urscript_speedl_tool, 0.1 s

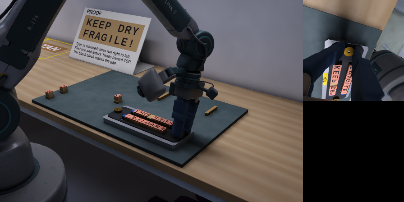R 81 475 840, -14 98 -17, -61 -22 -76, 22. Base. Camera 523, 1 41 91, 100 -1 0

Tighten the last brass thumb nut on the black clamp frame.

speedl(in_tool([-0.020, -0.009, -0.002, 0.01, -0.42, 1.89]), a=5)
rq_move(254)
set_base([0.000, 0.000, 0.00])
